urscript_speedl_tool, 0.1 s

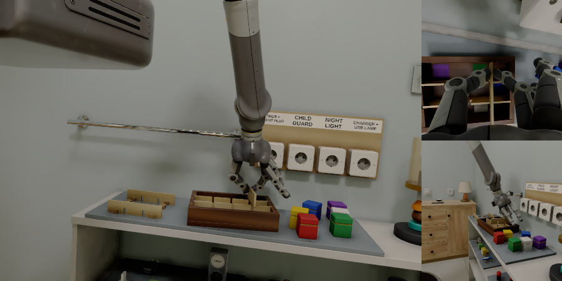R 138 228 998, 10 91 41, 99 -8 -7, 0, tips 0 -12 175, 30 95 176, 0 9 177, -30 106 172. Camera 323, 1 9 100, 100 -7 0

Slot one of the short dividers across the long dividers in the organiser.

speedl(in_tool([-0.008, -0.003, 0.021, -0.01, 0.09, 0.00]), a=5)
rq_move(255)
set_thumb([0.000, 0.000, 0.000])
set_index([0.000, 0.000, 0.000])
set_middle([0.000, 0.000, 0.000])
set_ring([0.000, 0.000, 0.000])
